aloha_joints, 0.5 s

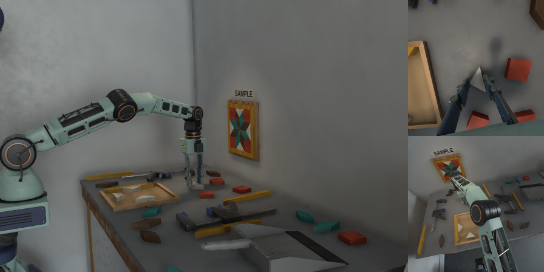R joints 2 65 36 47 -33 75 -75, 692 142 33, 0 2 -100, 99 16 1, 40. Torso joints 307. Base. Camera 12 -1453 472, 41 90 -14, 91 -42 -3
[0.028, 1.138, 0.626, 0.816, -0.568, 1.310, -1.311, 0.29, 0.307, 0.000, 0.000, 0.000]

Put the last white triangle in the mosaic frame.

[0.033, 1.119, 0.628, 0.829, -0.561, 1.316, -1.302, 0.21, 0.307, 0.000, 0.000, 0.000]
